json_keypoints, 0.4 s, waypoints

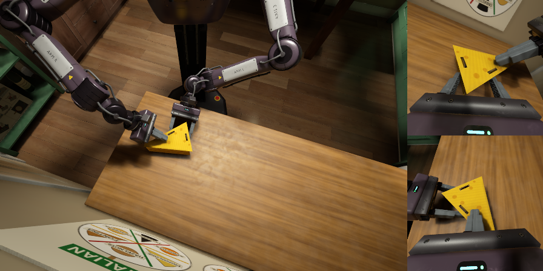R 496 -132 75, 16 59 -79, 96 -27 0, 0. L 469 -74 32, 82 -32 -47, -24 -94 23, 69. Base. Camera 767 -8 750, -37 4 -93, 7 100 2
{"right": {"points": [476.9, -203.2, 169.3, 486.5, -129.2, 74.7, 505.7, -134.5, 74.6]}, "left": {"points": [370.2, -35.6, 88.2, 458.2, -116.2, 42.0, 479.5, -32.5, 21.7]}, "base": [0.0, 0.0, 0.000]}

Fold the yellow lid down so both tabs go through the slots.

{"right": {"points": [476.8, -202.9, 166.3, 486.4, -129.1, 71.6, 505.7, -134.4, 71.6]}, "left": {"points": [370.4, -35.8, 88.1, 458.5, -116.1, 41.9, 479.5, -32.8, 21.5]}, "base": [-0.1, 0.1, 0.000]}
